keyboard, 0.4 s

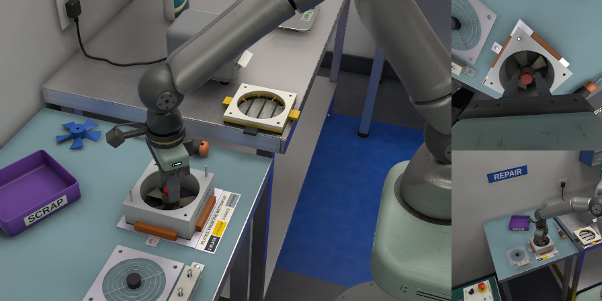R -104 728 746, 0 100 0, -40 0 92, 35. Base. Camera 1586, 0 65 76, 100 0 0

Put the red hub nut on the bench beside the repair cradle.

> e48
